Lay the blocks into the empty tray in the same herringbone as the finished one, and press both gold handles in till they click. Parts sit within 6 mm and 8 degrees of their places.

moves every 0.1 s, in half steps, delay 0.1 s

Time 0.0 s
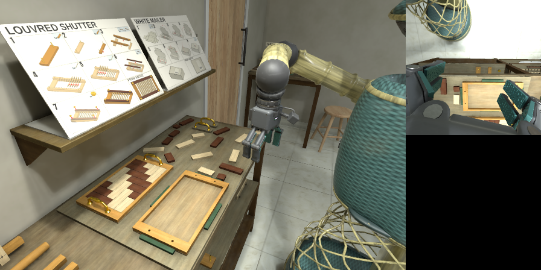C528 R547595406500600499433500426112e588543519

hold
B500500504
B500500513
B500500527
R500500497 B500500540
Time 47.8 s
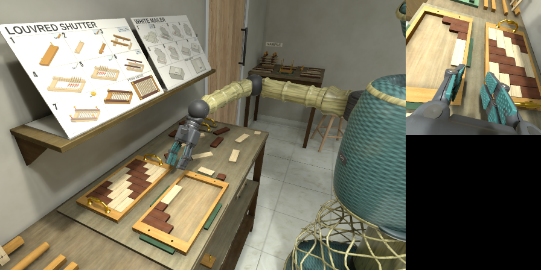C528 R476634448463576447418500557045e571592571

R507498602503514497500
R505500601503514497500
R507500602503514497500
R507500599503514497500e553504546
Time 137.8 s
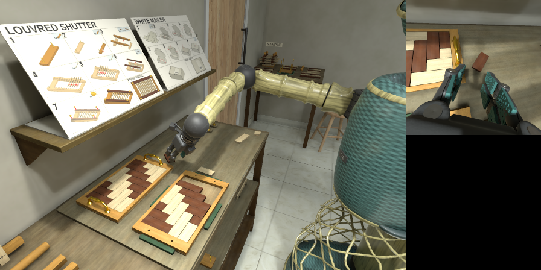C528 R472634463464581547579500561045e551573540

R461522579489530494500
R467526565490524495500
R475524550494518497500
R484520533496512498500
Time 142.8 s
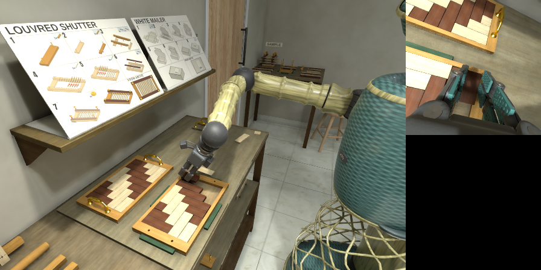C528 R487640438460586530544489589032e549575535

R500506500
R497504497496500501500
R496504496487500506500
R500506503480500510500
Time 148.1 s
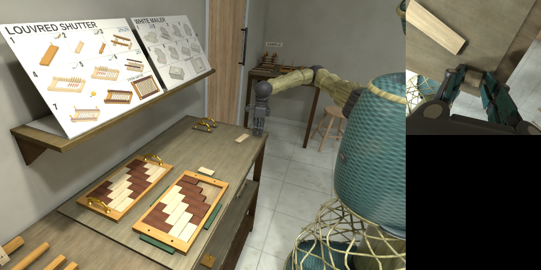C528 R577647542500600500531500595045e672588616

hold
R500498497501500501460
R500498497501500501460
R500500500500500500460
R500500500500500500490
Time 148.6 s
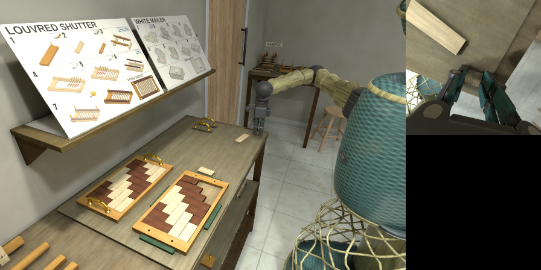C528 R577647542499600500531500595032e672588616

R499490499500500500490
R496474493500498500490
R487460480501492499500
R475456461501486499500
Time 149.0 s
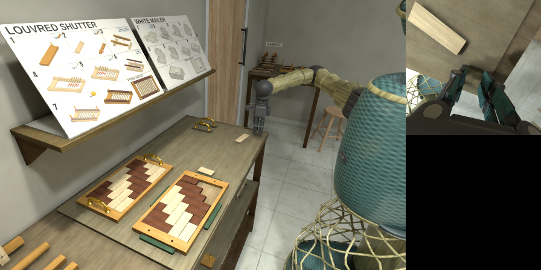C528 R577644542500600500531500595032e671588616

R460462442500480500500e414486497
R448470425500472500500e389486491
R440478414499468499500e369484481
R433484406500466500500
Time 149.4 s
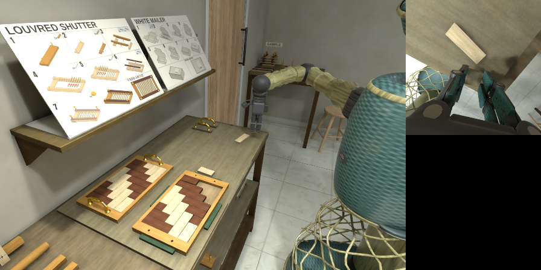C528 R569636530500600500516500599032e653585615

R435492405500464500500
R436498406499464501500
R435500405499466501500
R435500405499466501500e381490446
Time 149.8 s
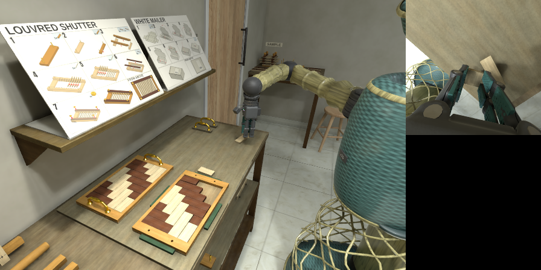C528 R555634510501600500490500599032e624580608

R436498406499466501500e387496441
R436498406499466501500e392498438
R433500406499464501500e394494429
R435502408501466501500e401494428
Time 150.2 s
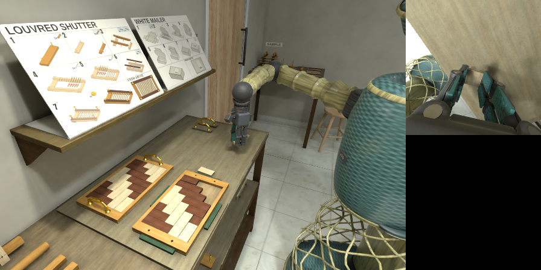C528 R541634490501600500465500594032e599578595

R436498406500466503500e407498425
R438498408499466501500
R435502408499464501500
R435500408499466501500e424502417
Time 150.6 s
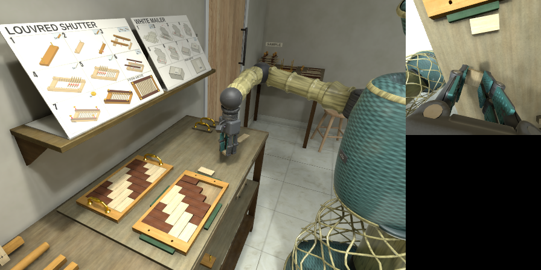C528 R527634469501600500442500581032e578577578

R435502408499466501500e428504412
R435508408500466503500e433504412
R437514414500466503500e440508414
R444520421499470501500e450514421
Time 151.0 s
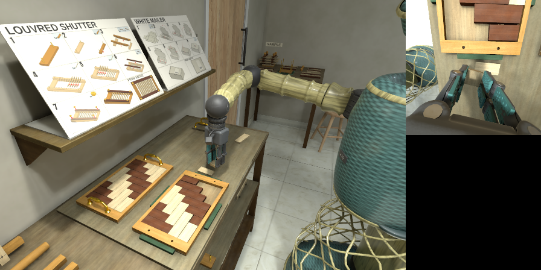C528 R513635449501600500423500563032e562578559

R455522436499476501500
R464522449500480503500
R475518466500486503500
R485512484
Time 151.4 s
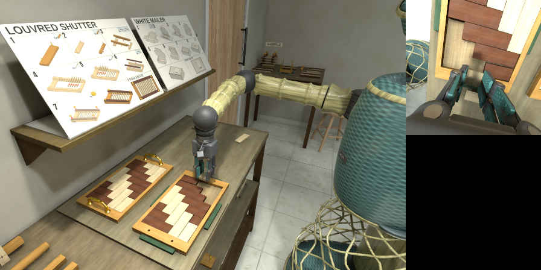C528 R503640434500600500412500547032e553580544

R493506495500498500500
hold
R500502500
hold
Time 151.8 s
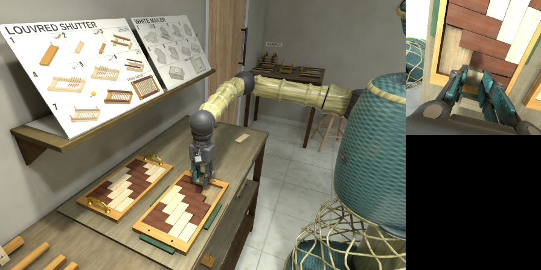C528 R501641432500600500410500544032e551581541

R500500500
R501498501
hold
R500500500
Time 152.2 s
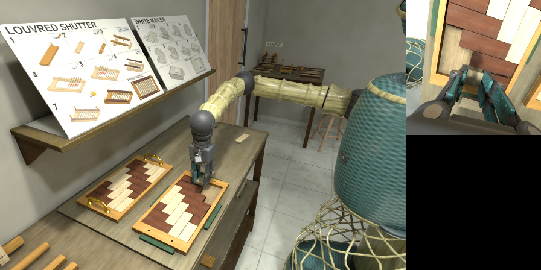C528 R501641432500600500410500544032e551581541

hold
hold
R499500499510500493500
R496500496519500488500
R496504493515500489500
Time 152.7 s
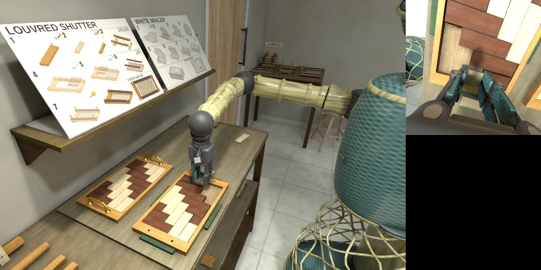C528 R501642432503600505410501544032e550580540

R500508497
R503508503
R500504500497500503500
R497504500488500508500
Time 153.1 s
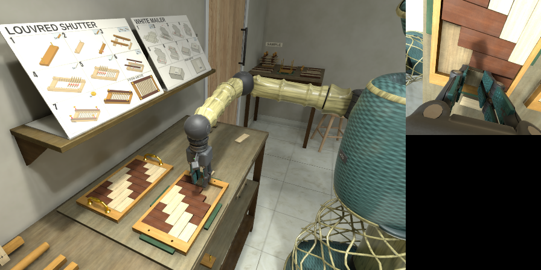C528 R500643432506599509410502544032e549579535

R497508506480500510500e519530548
R497506508483500508500
hold
hold
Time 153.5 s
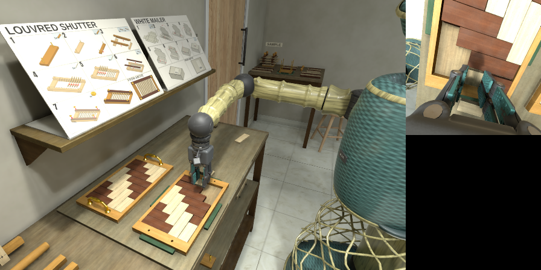C528 R500644433501600498410502544032e551584542

R500500500
R501500504500502500540
R500500503500502500540
R499498499500500500540
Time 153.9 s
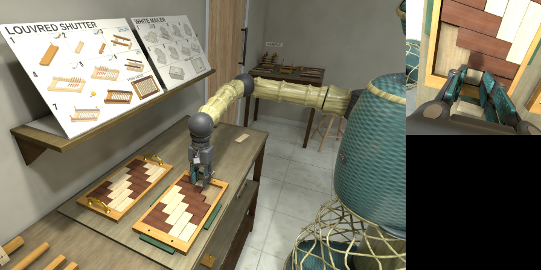C528 R500644433501600498411501545046e552584542

R500498497500498500521
hold
hold
R500500500
R502500511496502504500
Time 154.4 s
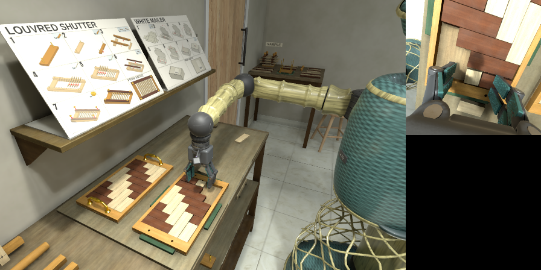C528 R500644433501600498410501544079e552584542

R506498524488504508500
R509494540480504510500
R512492549474504513500
R512494554471504516500
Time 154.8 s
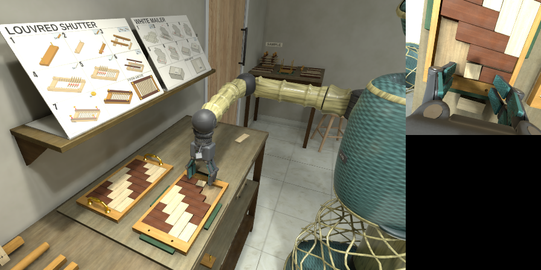C528 R501644437496599490411501546079e556585551

R512496552474504516500
R511496542478504512500e556530571
R509498530484504509500
R505498520491502505500
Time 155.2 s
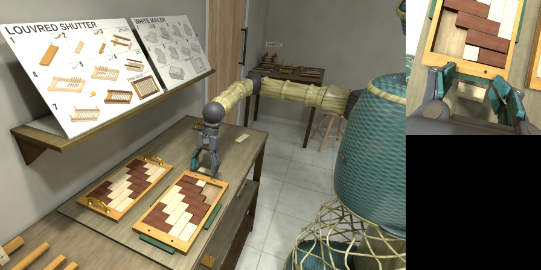C528 R503642448484595472413500549079e569591570

R501498510494502503500
hold
R500502500500500500500
hold
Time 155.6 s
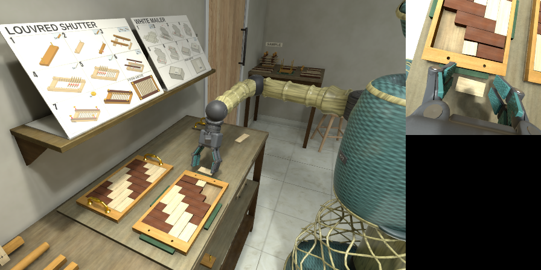C528 R504642451481593467414500550079e574593575

hold
hold
R500510500
R499522501500498500500
R499520501
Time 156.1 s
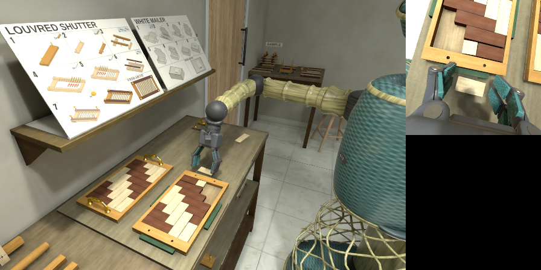C528 R504643451481593468414500550079e574593575

R500510500
hold
hold
R500500500
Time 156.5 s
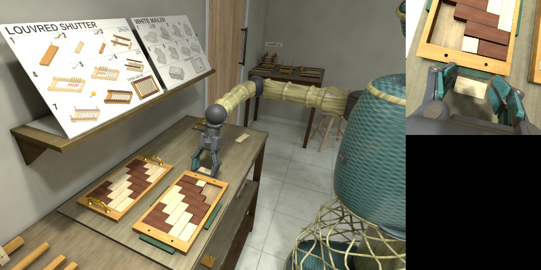C528 R504646451482593467413500549079e574594575

hold
R500500500500500500460
R500500500500500500460
R500500500500500500460
R501500501500500500460
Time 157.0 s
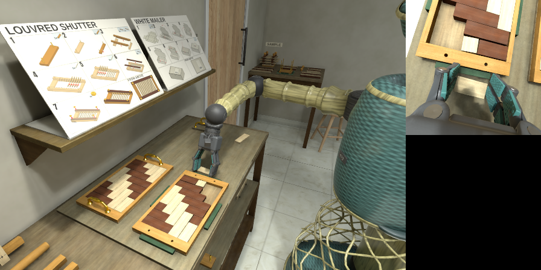C528 R504646452481593467413500549066e574594575

R500496500500500500490
R501480499500502500490
R502464496500506500490
R500456492500512500500e495482494
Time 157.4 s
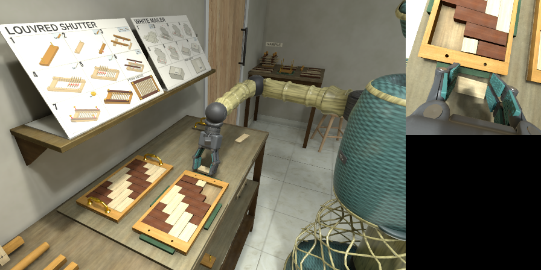C528 R504643452481593467414500551066e574594575

R499458487500518500500e489480488
R498464483500524500500e486480488
R501474480500532500500
R500478479501536501500
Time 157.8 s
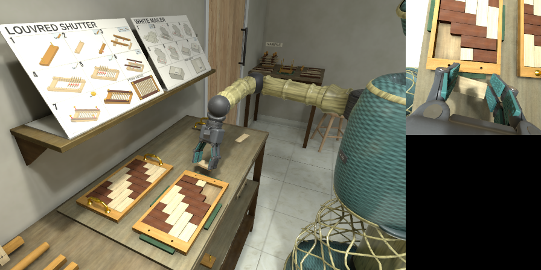C528 R504635449477593471422500563066e572589573

R500488476501536501500
R501496475500536500500
R500498476500536500500
R500498479500536500500e476496468
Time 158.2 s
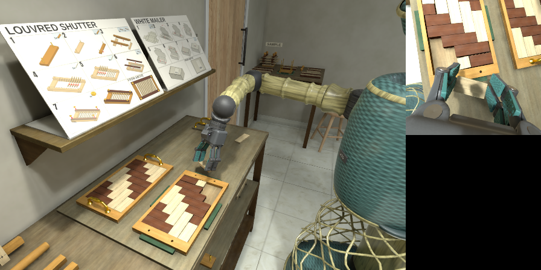C528 R504633444469593479443500582066e568585568

R500500476500536500500
R501500475500536500500
R500498476500536503500
R501500477501536501500
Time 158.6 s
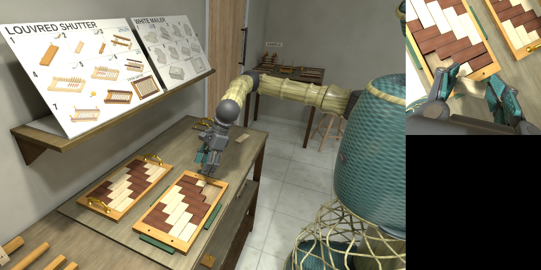C528 R504633439465593488467500594066e563584561

R501500477500536500500e474496459
R500500476500536500500e474502459
R501500477500536500500e475496458
R503500476500536500500e475494455
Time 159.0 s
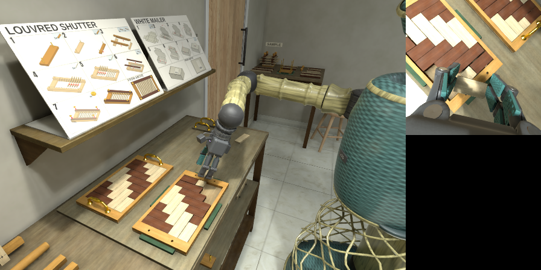C528 R504633434463593498494500600066e557582553

R501498477500536500500
R501504477500538500500
R501510477500536500500
R502516479501532501500
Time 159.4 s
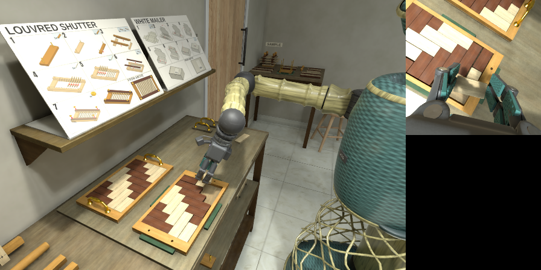C528 R504634429464593508522500598066e552581543

R499520482501530501500
R501522486500524500500
R501520489500518500500
R502514493500510500500
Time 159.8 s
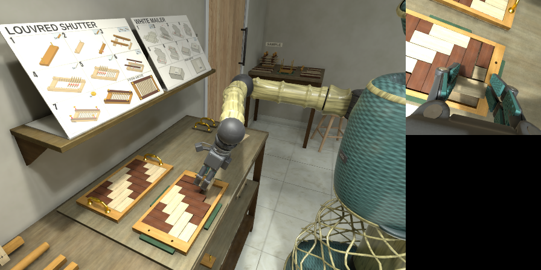C528 R504638426466593516541499591066e548583535

R502506496
R501502499
R500502500
hold
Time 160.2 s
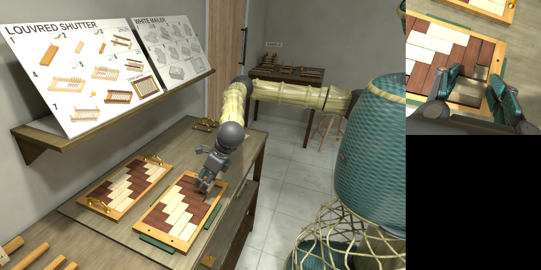C528 R504640425466593517544499590066e548584533

R500500500500502500500
hold
R500498500
hold
hold
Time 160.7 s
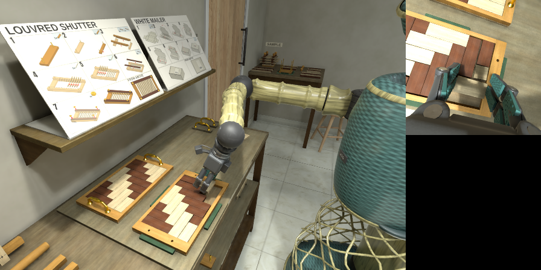C528 R504640425467593517544500590066e548584533

R500502500506498497500
R499504499510498493500
R500508497
R500510497504500499500e496510490
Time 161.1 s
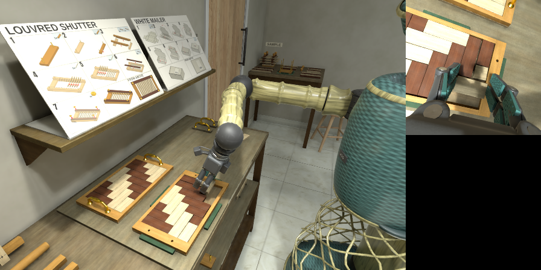C528 R504640425469593521543494590066e547583531

R500508500
R500504500499500501500
R496504501494500503500
R494508505490500504500
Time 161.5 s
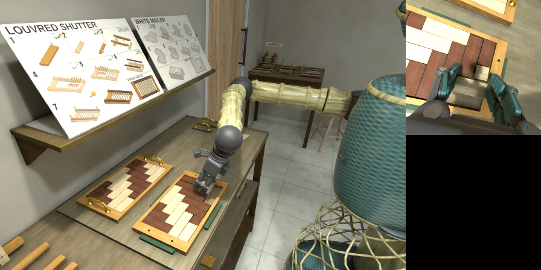C528 R504642425468593521543495590066e547584530

R495506507490500504500
hold
hold
hold
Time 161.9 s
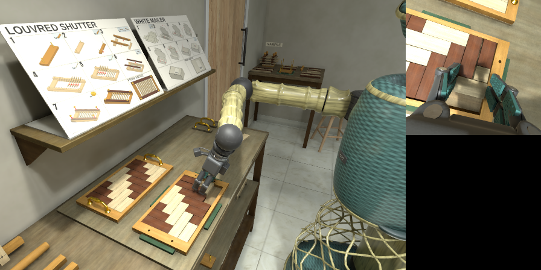C528 R503643426467593516543500590066e548586534

R500500500501500501510
hold
hold
hold
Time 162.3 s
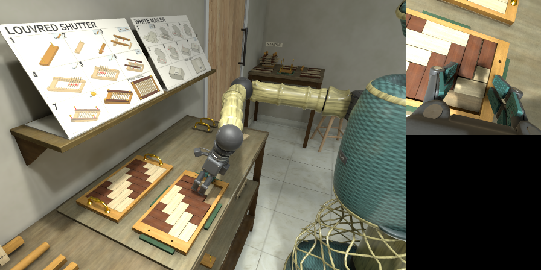C528 R503643426466593517543500590076e548586534

R503498503
R509488516500494497500
R517478533499486496500
R527474556497478494500
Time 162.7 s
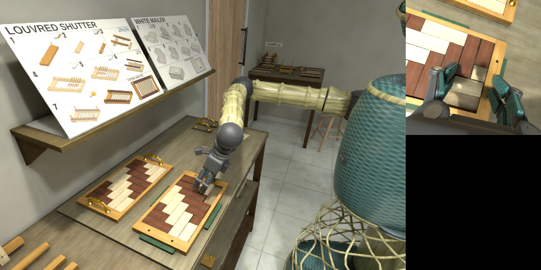C528 R504641428467593516541499591076e549586536

R538474574498470491500
R544478587496466490500e562500609
R548484594498464489500e571504614
R549492599499464487500e577502608
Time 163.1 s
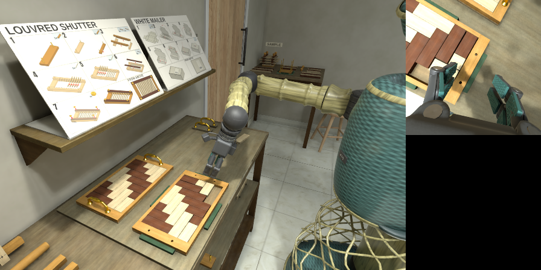C528 R512636445469595506519500598076e558584555

R549496596499462487500e582506601
R549500599501462489500e586508595
R549502599502464487500e591506593
R549502599502464487500e592506584
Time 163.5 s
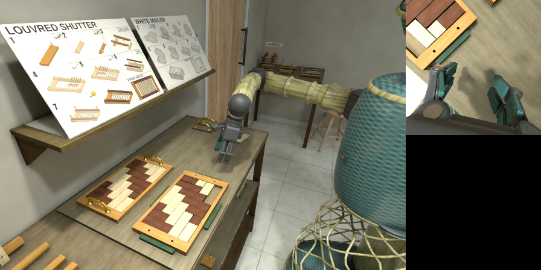C528 R523635466476597498491500600076e576585577

R551504597502462487500e594506574
R549504596503462489500e595502568
R549500599505462487500e593500561
R549498599506464489500e596502558
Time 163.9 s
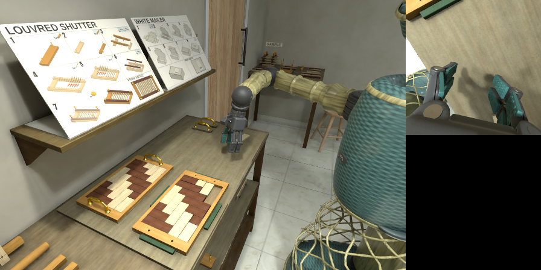C528 R534636487485599494463500593076e597586594

R551506597506464489500
R549508599506462489500
R547512596508462490500
R544518590508466490500
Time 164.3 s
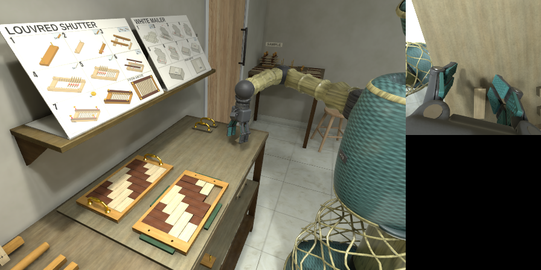C528 R544637508494600495439500579076e618586606

R539522578509470492500
R533522562507476493500e557510518
R523520546504484496500e543512512
R514514528503490497500
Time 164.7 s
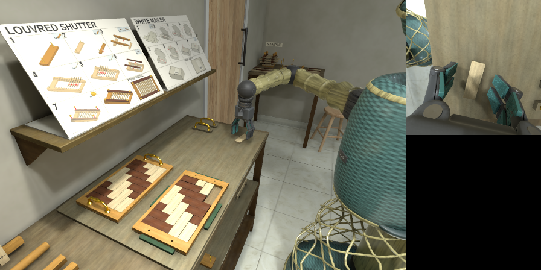C528 R552642524499600499424500565076e635587611

R506508513
R503504503501498499500
hold
hold
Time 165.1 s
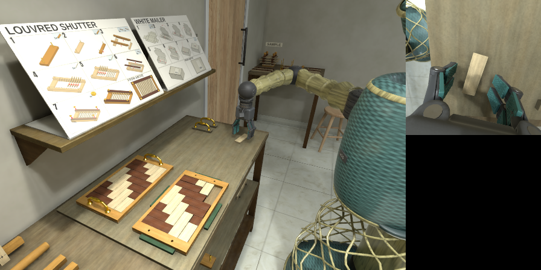C528 R554643527500600499422500562076e639588612

R499500499
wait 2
R499512499500500500469
R500522500
R500520500
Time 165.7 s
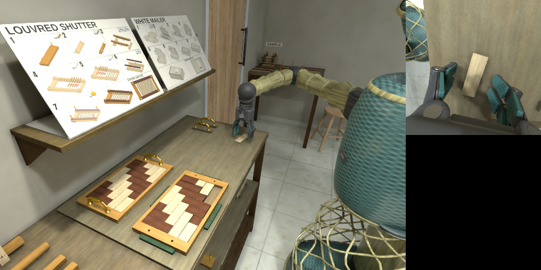C528 R553645527500600500422500562070e638589612

R500510500
hold
hold
hold
R499498499501500501460
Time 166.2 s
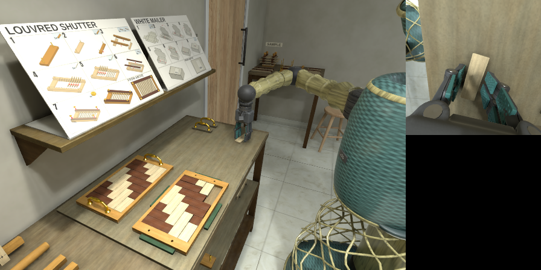C528 R553648527500600499422500562045e639589612

R499498499501500501460
R501500499500500500460
R501500501500500500467
hold
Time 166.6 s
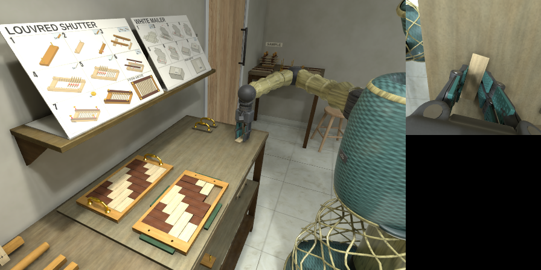C528 R553647527500600500422500562032e639589612

hold
R499490496
R496472490
R493458477
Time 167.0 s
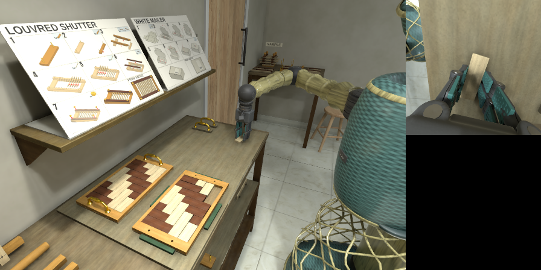C528 R553646527500600500422500562032e639589612

R486456458501498499500
R477460437501496499500e426492478
R468468415499494499500
R463478403500494500500
